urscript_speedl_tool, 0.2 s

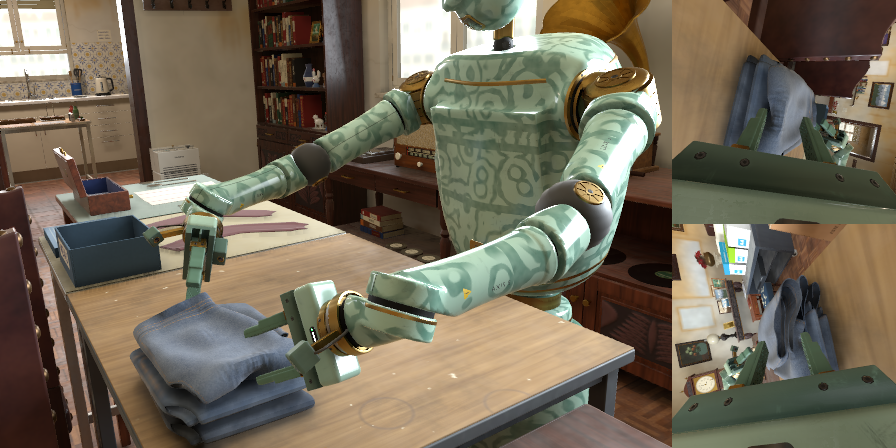R -238 338 860, 4 45 -89, -25 87 43, 47. L -104 341 653, -77 46 44, -26 -86 44, 47. Base. Camera 443, -1 27 96, 100 4 0

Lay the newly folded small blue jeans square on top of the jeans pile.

speedl(in_tool([0.011, 0.006, -0.045, 0.00, 0.00, 0.00]), a=5) # right
rq_move(147) # right
speedl(in_tool([0.012, -0.011, -0.046, 0.00, 0.00, 0.00]), a=5) # left
rq_move(146) # left
set_base([0.000, 0.000, 0.00])
